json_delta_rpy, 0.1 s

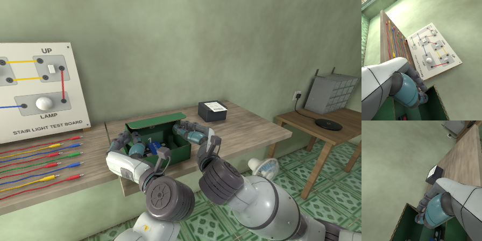R 785 -57 941, 91 41 5, 41 -90 -12, 7, tips 24 43 154, 30 71 156, 5 71 156. L 783 123 948, 94 -35 5, -35 -93 11, 6, tips 23 -44 154, 30 -70 155, 6 -71 156. Base. Camera 298 191 1250, 79 -40 -46, -44 -90 2

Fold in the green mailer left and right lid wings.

{"right": {"position": {"x": -2.0, "y": -2.3, "z": -4.6}, "rotation": {"roll": -2.1, "pitch": -1.7, "yaw": -0.2}, "grip": 0.00}, "left": {"position": {"x": -2.5, "y": 2.1, "z": -4.3}, "rotation": {"roll": 1.9, "pitch": -1.5, "yaw": 0.2}, "grip": 0.00}}
